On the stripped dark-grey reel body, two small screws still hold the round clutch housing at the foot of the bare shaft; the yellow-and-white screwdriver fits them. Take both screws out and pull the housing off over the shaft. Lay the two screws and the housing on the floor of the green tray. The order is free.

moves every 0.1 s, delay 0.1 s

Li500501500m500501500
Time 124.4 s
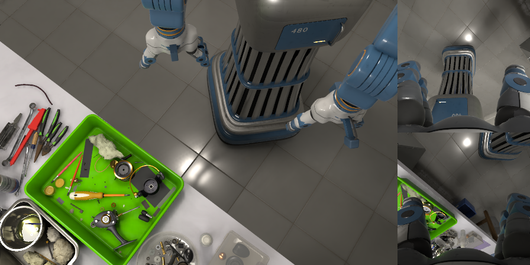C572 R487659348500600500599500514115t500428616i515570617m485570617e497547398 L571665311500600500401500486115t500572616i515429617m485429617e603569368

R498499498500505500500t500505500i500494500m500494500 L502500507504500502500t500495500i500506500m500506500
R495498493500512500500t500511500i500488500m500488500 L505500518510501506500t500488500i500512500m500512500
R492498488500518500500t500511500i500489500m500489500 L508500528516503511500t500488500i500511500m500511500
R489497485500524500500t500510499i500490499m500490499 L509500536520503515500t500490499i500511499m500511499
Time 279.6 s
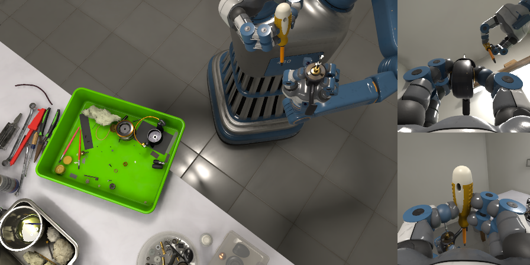C572 R530606328555492417422528445011t500483607i516517609m485516609e463621440 L559645328484402493403514520023t500523615i515478617m485478617e641690357

R465528494518512497500t500509493
R466530493519513497500t500510493i499490494m499492495
R466530493519513497500t500511492
R466529493519512496500m500491494e518477504
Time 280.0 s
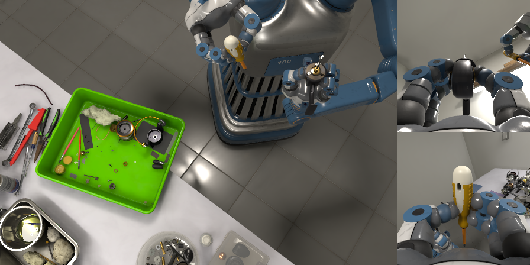C572 R514618326541514410416544469011t500483607i516517609m485515609e468618448 L560645328484402493403514520023t500523615i515478617m485478617e641690357

R465529493518512496500i500490493e517476499
R466530493518513497500e513480493
R466530493519513497500e510483487
R465530492519513497500
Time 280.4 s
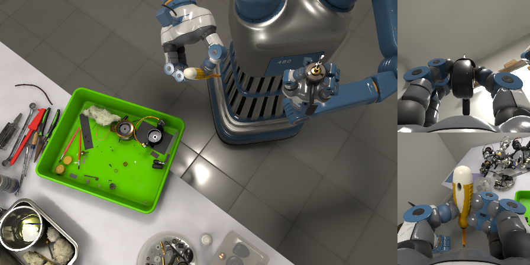C572 R499631322525537411416554499011t500483607i516517609m485515609e474609448 L560645328484402493403514520023t500523615i515478617m485478617e641690357

R465529493519512497500
R466529493519512497500
R466529493519513496500e505486471
R466530492519513496500e502490467
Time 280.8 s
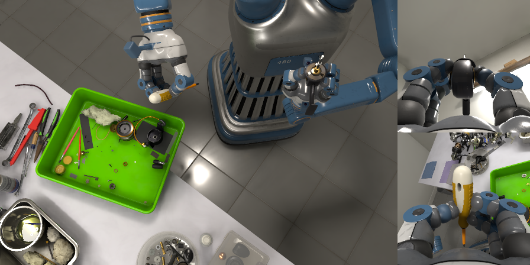C572 R483645319512561422421554530011t500483607i516517609m485515609e477602438 L560645328484402492403514520023t500523615i515478617m485478617e641690357

R465530492518512497500e499496465
R465529493518512497500e497500463
R466528493519513497500e491508462
R466529493519513497500e486516461
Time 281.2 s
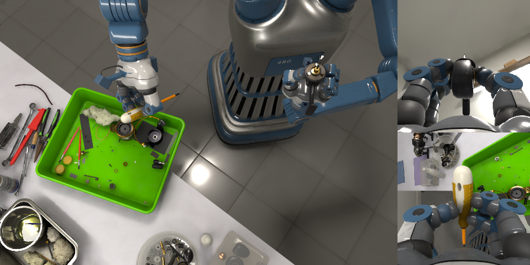C572 R468658315503581441433545558011t500483607i516517609m485515609e477601423 L560645328484402492403514520023t500523615i515478617m485478617e641690357

R465530492518512497500
R465530492518512497500
R465530492519513497500
R465531492519513497500
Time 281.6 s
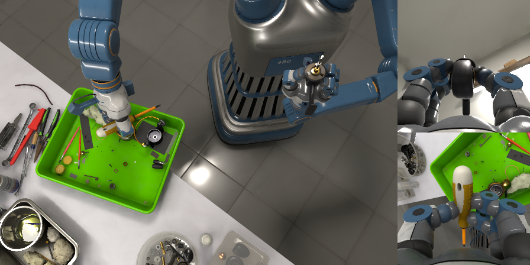C572 R452671312499594466448529580011t500483607i516517609m485515609e470610405 L560645328484402492403514520023t500523615i515478617m485478617e641690357

R466532491518512497500
R469535489515509498500
R473539487511507498500e503555452
R479543485506504499500e506554459
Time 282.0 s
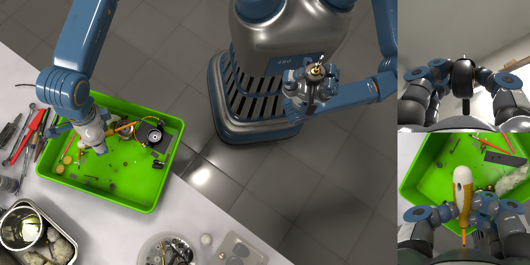C572 R437685308500600492464507593011t500483607i516517609m485515609e467630383 L560645328484402492403514520023t500523615i515478617m485478617e641690357

R483546485
R489543488
R493539492
R496532495
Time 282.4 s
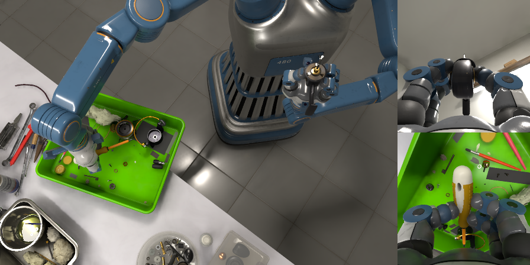C572 R430704302501600498468502595011t500483607i516517609m485515609e471650368 L560645327484402492403514520023t500523615i515478617m485478617e641690357

R498527498500500500500
R499520499
R500515499
R500510500
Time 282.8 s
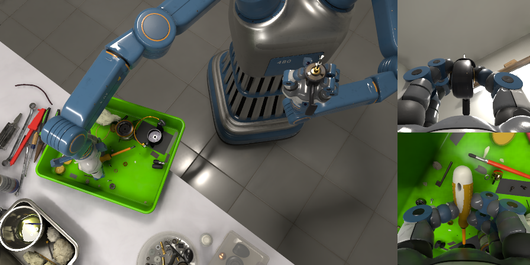C572 R429716300501600498468502595011t500483607i516517609m485515609e474659363 L560645328484402492403514520023t500523615i515478617m485478617e641690357

R499506501
hold
hold
hold
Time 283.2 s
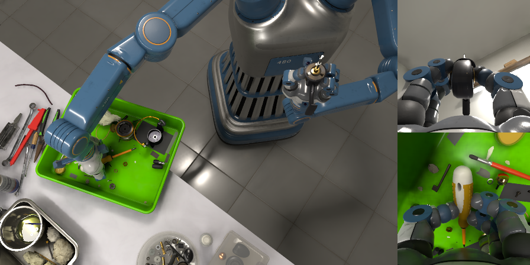C572 R428720300501600498468502595011t500483607i516517609m485515609e474661363 L560645328484402492403514520023t500523615i515478617m485478617e641690357

hold
R500501500
R500503500
R500503500
R500502501
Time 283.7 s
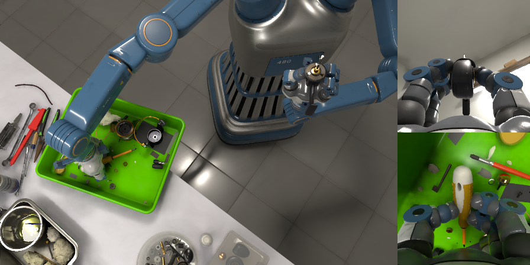C572 R428720300501600498468502595011t500483607i516517609m485515609e475662362 L560645328484402492403514520023t500523615i515478617m485478617e641690357

hold
Rt500508494i499492495m499494496
Rt500503498i500497498m500498498
R500500500t500499500i500501500m500501500
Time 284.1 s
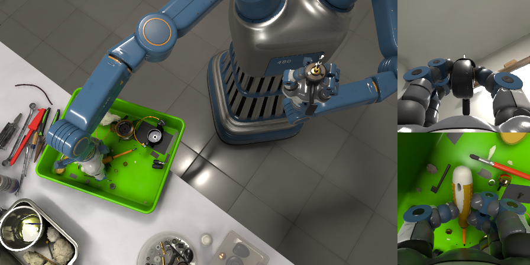C572 R428721300501600498468502595011t500483607i516517609m485515609e474662363 L560645328484402493403514520023t500523615i515478617m485478617e641690357

Rt500499500i500501500m500501500
Rt500498500i500502500m500502500
Rt500498500i500502500m500502500
Rt500494500i500506500m500507500
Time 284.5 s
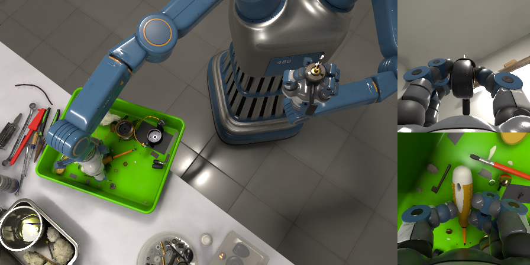C572 R428721300501600498468502595015t500481607i516519609m485517609e475662363 L560645328484402493403514520023t500523615i515478617m485478617e641690357

Rt500491500i499508500m500508500
Ri499506500
Rt500496500
Ri500501500
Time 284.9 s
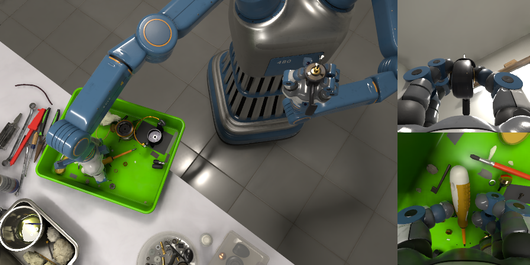C572 R428721300501600498468502595028t500474607i515525609m485524609e475662363 L560645328484402492403514520023t500523615i515478617m485478617e641690357

hold
hold
R501500500500499500500
R501501499500496500500
R501501499500496501500
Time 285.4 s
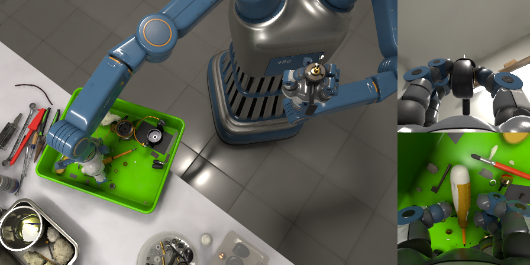C572 R429721300501600498466502594031t500472607i515526609m485526609e475662363 L560645328484402493403514520023t500523615i515478617m485478617e641690357

hold
R500501501
R500502500
hold
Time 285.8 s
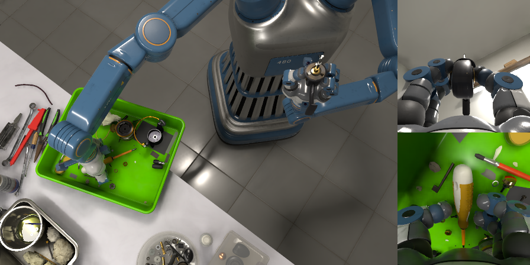C572 R429722300500600498464502593031t500473607i515526609m485526609e474662363 L560645328484402493403514520023t500523615i515478617m485478617e641690357

Rt500500501
hold
hold
Rt500499501
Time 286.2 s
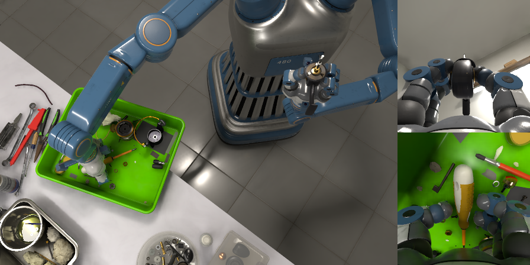C572 R429722300500600498464502593030t500473607i515526609m485526609e474662363 L560645328484402493403514520023t500523615i515478617m485478617e641690357

hold
hold
hold
Rt500498502
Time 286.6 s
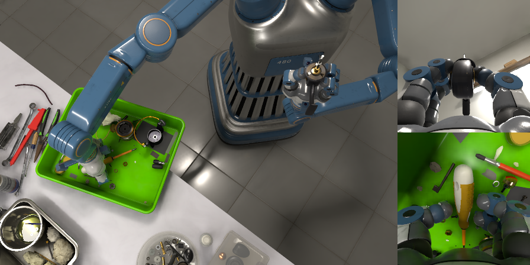C572 R429722300500600498464502593030t500473607i515526609m485526609e474662363 L560645328484402493403514520023t500523615i515478617m485478617e641690357

hold
hold
hold
hold
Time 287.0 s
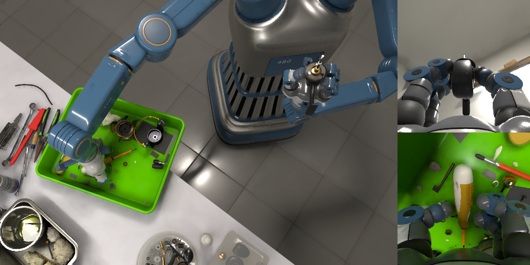C572 R429721300500600498464502593030t500473608i515526609m485526609e474662363 L560645328484402493403514520023t500523615i515478617m485478617e641690357

hold
hold
hold
Rt500498501
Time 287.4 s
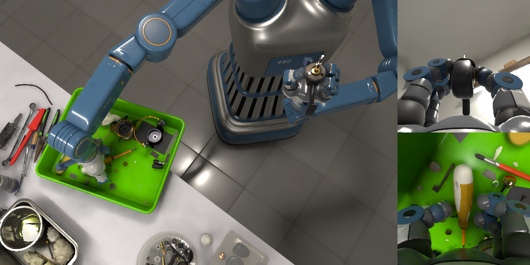C572 R429721300500600498464502593030t500473608i515526609m485526609e474662363 L560645328484402493403514520023t500523615i515478617m485478617e641690357

hold
hold
hold
Rt500497501
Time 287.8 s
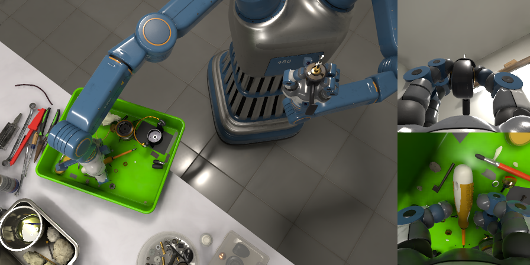C572 R429721300500600498464502593030t500473608i515526609m485526609e474662363 L560645328484402493403514520023t500523615i515478617m485478617e641690357

hold
hold
hold
hold
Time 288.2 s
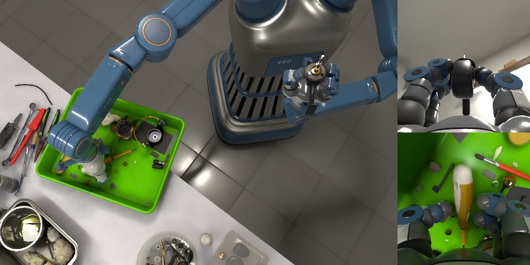C572 R429722300500600498464502593031t500472608i515526609m485526609e474662363 L560645328484402493403514520023t500523615i515478617m485478617e641690357

hold
hold
Rt500498502
hold
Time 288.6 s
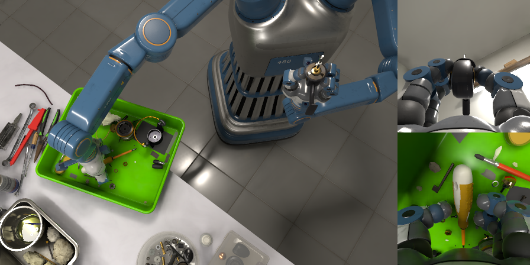C572 R429722300500600498464502593031t500472608i515526609m485526609e474662363 L560645328484402493403514520023t500523615i515478617m485478617e641690357

hold
hold
hold
hold
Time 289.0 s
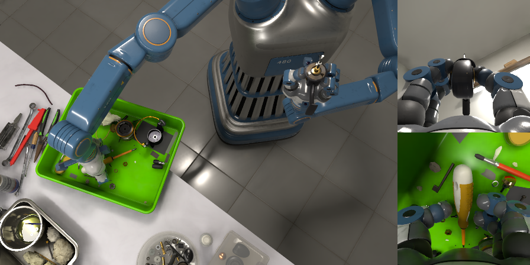C572 R429721300500600498464502593031t500473608i515526609m485526609e474662363 L560645328484402493403514520023t500523615i515478617m485478617e641690357

Li490515491
hold
hold
hold
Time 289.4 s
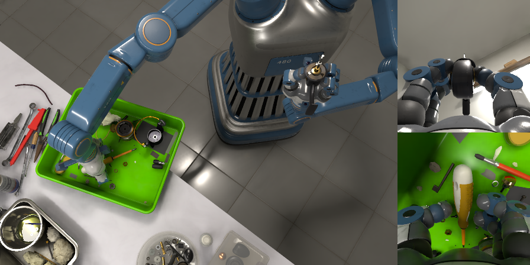C572 R429721300500600498464502593031t500473608i515526609m485526609e474662363 L560645328484402493403514520023t500523615i515478617m485478617e641690357

hold
Rt500505500i500495500m500495500
hold
Rt500505500i500495500
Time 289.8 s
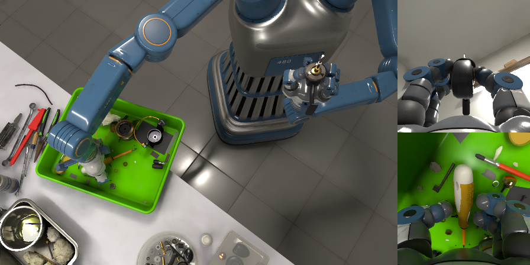C572 R429721299500600498464502593027t500474608i515524610m485524609e474662363 L560645328484402493403514520023t500523615i515478617m485478617e641690357

Rt500505500i500495500m500495500
Rt500505500i500495500m500495500
Rt500505500i500495500m500495500
Rt500505500m500495500
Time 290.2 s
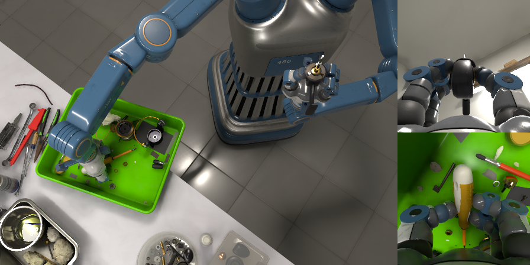C572 R429722299500600498464502593016t500480608i515519610m485519610e474662363 L560645328484402493403514520023t500523615i515478617m485478617e641690357

Rt500499500i500499499m500499499
Rt500503497i500496497m500497497
Rt500507494i500492494m500494495
R500502501t500510493i500491494m500492495
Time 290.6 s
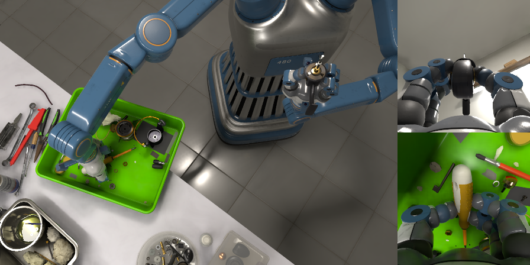C572 R429722300500600498464502593014t500481607i515518610m485517609e474662363 L560645328484402493403514520023t500523615i515478617m485478617e641690357

R500502501
Rt500508495
hold
R500502500
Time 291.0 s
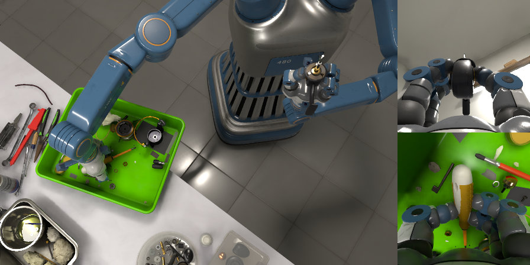C572 R429722300500600498464502593012t500482606i515518609m485517609e474662363 L560645328484402493403514520023t500523615i515478617m485478617e641690357

hold
hold
hold
hold
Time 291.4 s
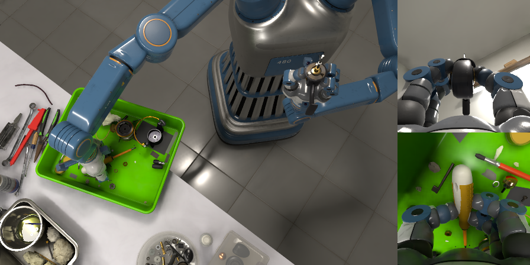C572 R429722300500600498464502593012t500482606i515518609m485517609e475662363 L560645328484402493403514520023t500523615i515478617m485478617e641690357

hold
R500500500t500509494i500491495m499492495
R500498500
R500495500
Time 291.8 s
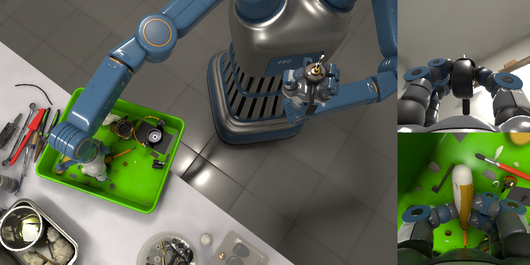C572 R429722300500600498464502593012t500482606i515518609m485517609e475662363 L560645328484402492403514520023t500523615i515478617m485478617e641690357

R500492501i500490494m500492495
R500489501
R500487500
R500484500
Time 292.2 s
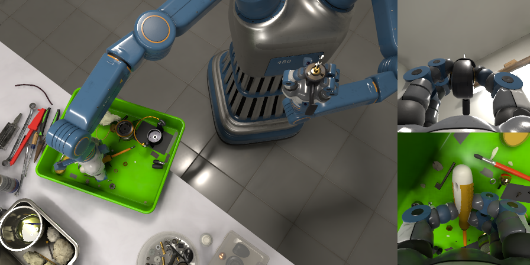C572 R429718300500600498464502593012t500482606i515518609m485516609e474660364 L560645328484402493403514520023t500523615i515478617m485478617e641690357

R500482500
R500480501
R500479501
R500479501
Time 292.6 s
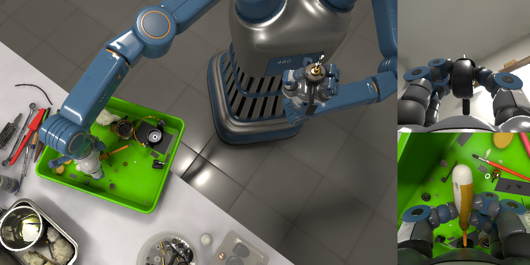C572 R429710300500600498464502593012t500482606i515518609m485516609e474657363 L560645328484402493403514520023t500523615i515478617m485478617e641690357

R501481500
R500486501
R501491501
R500495501
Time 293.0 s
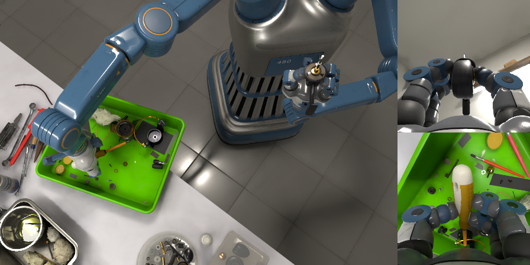C572 R429703300500600498464502593012t500482606i515518609m485516609e475653362 L560645328484402492403514520023t500523615i515478617m485478617e641690357

hold
hold
hold
R503492504
R507483508
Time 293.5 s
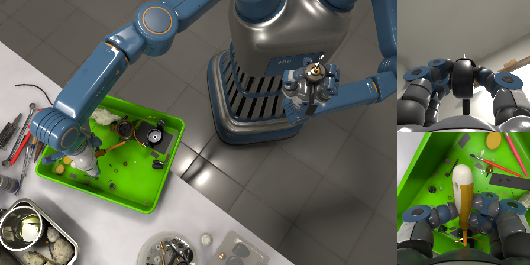C572 R429703300500600498464502593012t500482606i515518609m485516609e475653363 L560645328484402492403514520023t500523615i515478617m485478617e641690357

R511474513
R515468515498499499500e483467534
R522463514495496500500e486461540
R528462513491493500500e489460545
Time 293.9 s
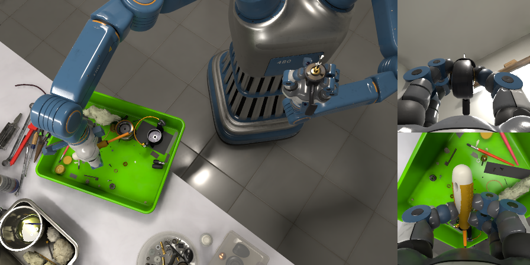C572 R434693304500600497463503593012t500482606i515518609m485516609e467641376 L560645327484402493403514520023t500523615i515478617m485478617e641690357

R534463510487490501500
R537465508484487501500
R538466506483486501500
R538465506483486501500
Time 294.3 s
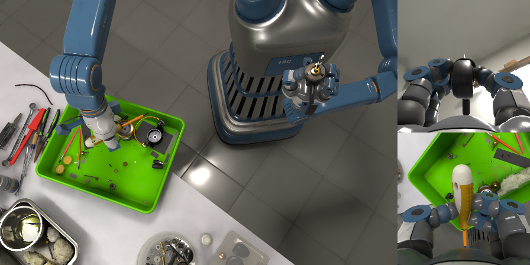C572 R448677309500598479450518585012t500482606i515518609m485516609e463625396 L560645328484402493403514520023t500523615i515478617m485478617e641690357

R538465505483486501500
R538465505483486501500
R538466505483486501500
R537466505482487501500 L500499500500501500500
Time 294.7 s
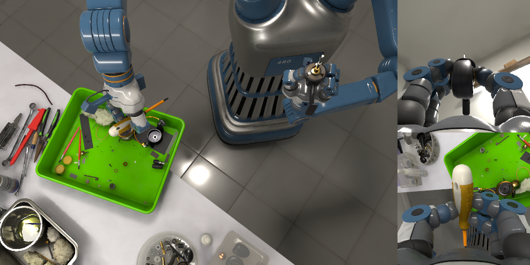C572 R465662312504589456433536565012t500482606i515518609m485516609e465616413 L560645328484402493403514520023t500523615i515478617m485478617e641690357

R537465505482487500500 L500499500500502500500
R537465505483486501500 L500499500501502500500
R537466505483486501500 L500499500501504500500
R537466505483486501500 L500499500501505501500
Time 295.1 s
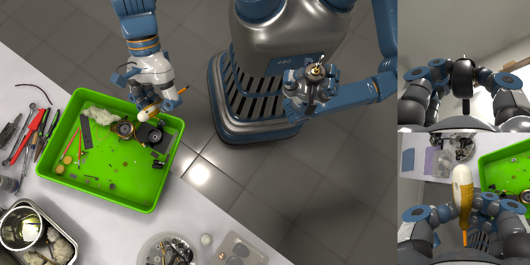C572 R482647314514575436422548539012t500482606i515518609m485516609e464616425 L560645327484402492403514522023t500523615i515478617m485478617e641690357

R537466505483486501500 L500499500501506501500
R537467505483486501500 L500499499501507501500
R537467505483486501500 L501499499501507500500
R537467505483487501500 L501499499501507500500
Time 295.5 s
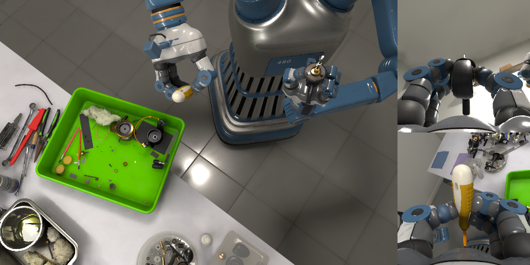C572 R498632316527557423415552509012t500482606i515518609m485516609e461622430 L560645327485401492406512531023t500523615i515478617m485478617e641690357

R537466505482487501500 L501499500501507501500
R537466505482486501500 L500499500501506501500
R537467505483486502500t500508495i500490493 L500500500501504500500
R537467505483487502500 L500500500500503500500
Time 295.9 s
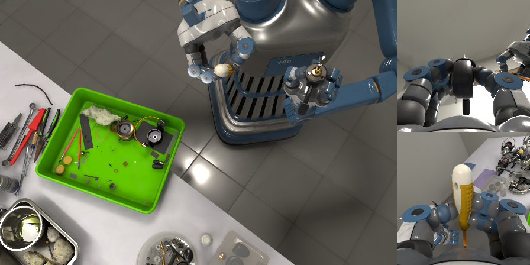C572 R515618318543536417416549477012t500482606i515518609m485516609e458627427 L560645327484402492409511541023t500523615i515478617m485478617e641689357

R539468505483487501500 L500499500500502501500
R539471504485487501500
R538483501489491501500 L500499500500501500500
R536495498493495500500
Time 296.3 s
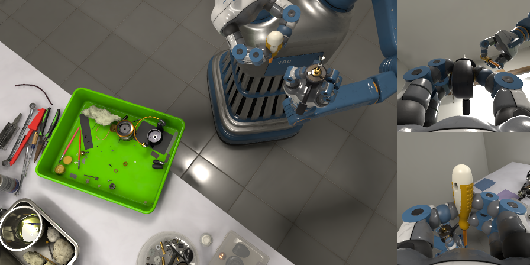C572 R531604320559517421422538450012t500482606i515517609m485516608e457628419 L560645327485401492411510544023t500523615i515478617m485478617e641689357

R532503497
R524507497499499500500
R517509498
R512509499
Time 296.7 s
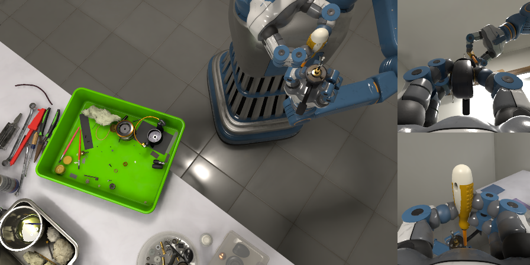C572 R545604319562513423424534444012t500482606i515517609m485516608e462619417 L560645326485401492411511544023t500523615i515478617m485478617e641689357

R506507500
R502505501
hold
hold
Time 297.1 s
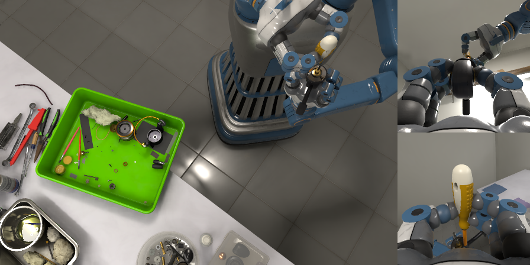C572 R549608319562513423424534444012t500482606i515517609m485516608e465614418 L560645326485401492411511544023t500523615i515478617m485478617e641689357

hold
R500499500501502500500 L500499500500501500500
R500500500501504500500 L500499500501504500500
R500501500502506500500e524469522 L501499500501507501500
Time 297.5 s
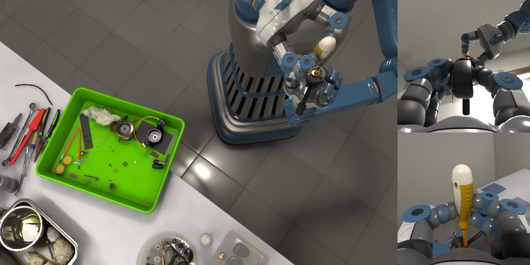C572 R549608318561513422423534446012t500482606i515517609m485516608e466613419 L560645326484402492412510546023t500523615i515478617m485478617e641689357

R500501500504508500500 L501499500501508501500
R501502500503507501500 L500499500501507501500
R501502499502505501500 L500499500501505501500
R500501499
